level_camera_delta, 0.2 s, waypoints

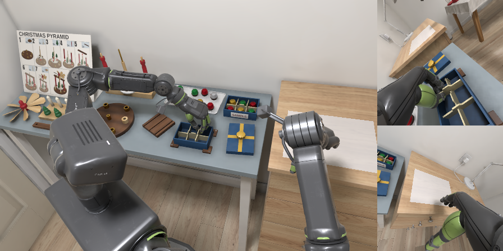R 237 620 454, 0 100 0, 72 0 70, 96, tips 15 -12 123, 21 106 124, 4 106 125, -13 107 122, -28 104 102. L -46 804 744, 8 100 -3, -94 8 32, 0, tips 15 -40 124, 23 -52 125, 6 -53 125, -10 -42 57, -22 -41 52. Base. Camera 848, -8 72 69, 99 11 0

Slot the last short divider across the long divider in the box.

R500500500 L499512499501500499500t502482493i497509496m500509496r500501500l501501501 B500500500
